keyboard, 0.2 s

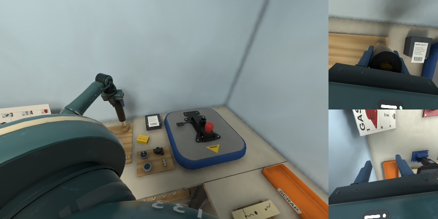R 734 311 -130, 0 100 -1, -95 -1 -31, 62. L -301 406 595, -2 94 34, 100 -1 6, 49. Base. Head 40 37. Camera 648, 0 60 80, 100 0 0

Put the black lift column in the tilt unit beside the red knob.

L> x10
